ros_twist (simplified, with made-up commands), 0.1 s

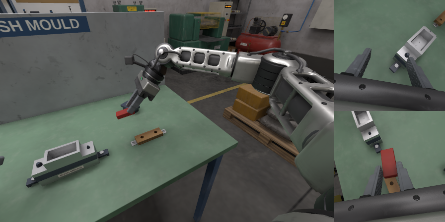R 543 -146 1036, 13 62 -77, 98 -21 0, 28. L 543 228 1014, 44 -63 -64, -82 -57 0, 70. Base. Camera 116 -44 1319, 70 -41 -58, -50 -87 0

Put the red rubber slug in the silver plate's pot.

right_twist: {linear: {x: -0.016, y: 0.221, z: -0.006}, angular: {x: -0.27, y: -0.02, z: 0.18}}
right_gripper: {position: 0.024}
left_twist: {linear: {x: 0.024, y: 0.098, z: -0.014}, angular: {x: 0.00, y: 0.00, z: 0.41}}
left_gripper: {position: 0.070}
cmd_vel: {linear: {x: 0.000, y: 0.000}, angular: {z: 0.00}}
